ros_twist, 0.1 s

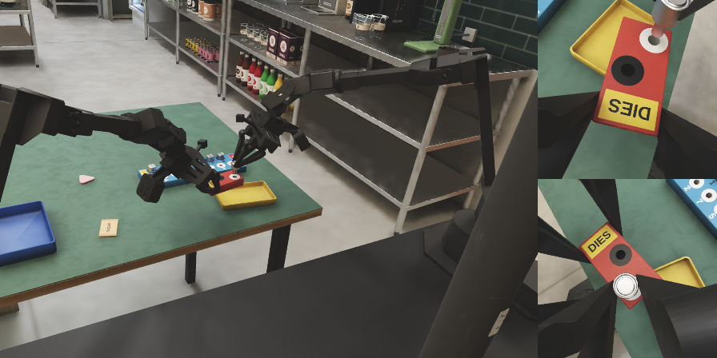R 424 -70 941, 13 49 -86, 96 -27 -1, 17. L 417 1 895, 14 -60 -79, -97 -23 1, 44. Camera -365 344 1422, 73 -46 -50, -48 -87 11

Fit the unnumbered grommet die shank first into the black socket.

right_twist: {linear: {x: 0.007, y: 0.007, z: 0.019}, angular: {x: 0.04, y: -0.02, z: 0.00}}
right_gripper: {position: 0.007}
left_twist: {linear: {x: 0.000, y: 0.000, z: 0.000}, angular: {x: 0.00, y: 0.00, z: 0.00}}
left_gripper: {position: 0.039}
